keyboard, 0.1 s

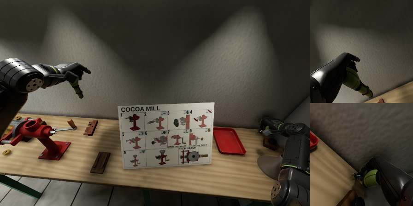R 624 574 443, 22 95 20, 5 -22 97, 0, tips 14 39 124, 19 51 125, 6 44 69, -10 40 61, -21 40 55. L -295 262 447, 3 89 46, -6 46 -89, 72, tips 15 13 123, 15 -106 124, 6 -43 74, -10 -40 66, -22 -39 59. Base. Head 4 40. Camera 604, 0 64 77, 100 0 0

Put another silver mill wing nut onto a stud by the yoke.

R> a2 r20 s5 q1 l2 middle 0 0 -1 ring 0 0 -1 little 0 0 -1
